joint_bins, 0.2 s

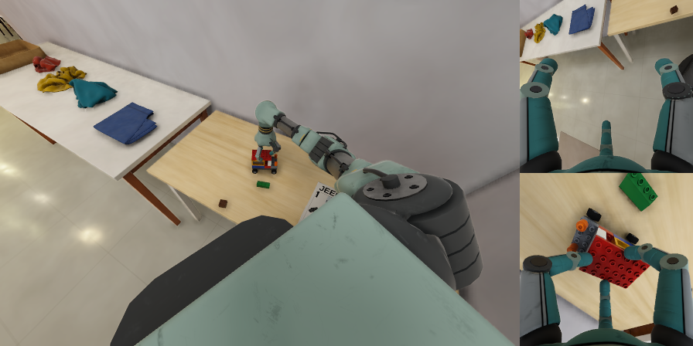R joints 41 36 -33 68 85 -114 -5, 539 -388 106, 1 0 -100, 60 80 1, 56, tips 0 -30 137, 35 16 141, -35 17 142. L joints -31 67 74 122 -109 105 -142, 345 466 495, 66 -35 -66, -56 -82 -12, 142, tips 0 82 147, 71 -41 147, -71 -41 147. Torso joints 472. Base. Head -35 55. Camera 81 -39 758, 47 -33 -82, -57 -82 0

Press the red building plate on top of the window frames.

128 127 128 124 125 132 124 74 128 128 128 128 128 128 128 128 128 128 128 127 128 128 127 129 255 128 128 128 128 128 128 128 128 128 128 128 128 128 128 128
